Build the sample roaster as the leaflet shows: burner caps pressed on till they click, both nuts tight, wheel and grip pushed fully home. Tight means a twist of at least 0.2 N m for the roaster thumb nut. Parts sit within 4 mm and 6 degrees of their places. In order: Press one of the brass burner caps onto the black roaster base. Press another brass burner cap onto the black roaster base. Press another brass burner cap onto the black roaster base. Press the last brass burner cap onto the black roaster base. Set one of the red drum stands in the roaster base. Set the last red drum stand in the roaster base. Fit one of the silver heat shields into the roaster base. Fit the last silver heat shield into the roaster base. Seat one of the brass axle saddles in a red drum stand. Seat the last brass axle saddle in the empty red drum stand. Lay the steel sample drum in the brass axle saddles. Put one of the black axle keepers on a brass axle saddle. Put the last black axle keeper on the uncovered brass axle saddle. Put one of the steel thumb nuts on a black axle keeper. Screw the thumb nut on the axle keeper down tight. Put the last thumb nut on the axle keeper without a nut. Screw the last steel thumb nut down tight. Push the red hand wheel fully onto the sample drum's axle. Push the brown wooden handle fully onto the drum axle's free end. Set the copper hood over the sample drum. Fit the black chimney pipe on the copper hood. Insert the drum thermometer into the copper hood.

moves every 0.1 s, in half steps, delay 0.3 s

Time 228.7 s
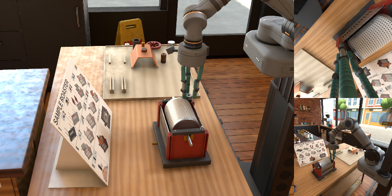C533 R544676533500600500532500405029e592571544

R497500499500384500500
R500500500500384500500
R500500500498384501500
R502500499497384499500
R500500500499386498500e497502499
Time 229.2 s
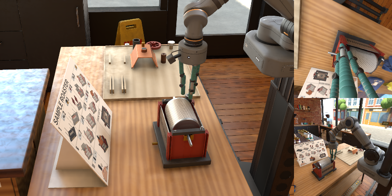C533 R544675533500600500599500486029e592569544

R498500501498384501500
R500500500498384501500
R500500500500386500500
R498500501500386500500
R500500500497384499500
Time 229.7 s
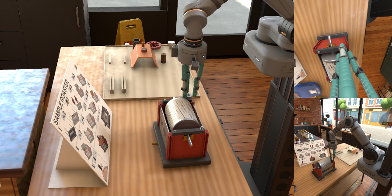C533 R544674533500600500556500583029e591568544

R500500500497384499500
R500500500500384500500
R500500500500384500500e502498499
R500500500497384499500
R503500501497384499500
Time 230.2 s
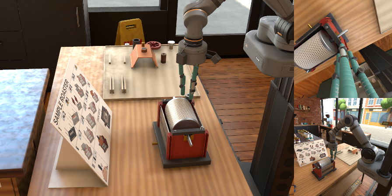C533 R543674533500600500451500587029e589565544

R498500501500384500500
R500500500500386500500
R500500500498384501500
R500500500498384501500e498500501
R500500500500384500500
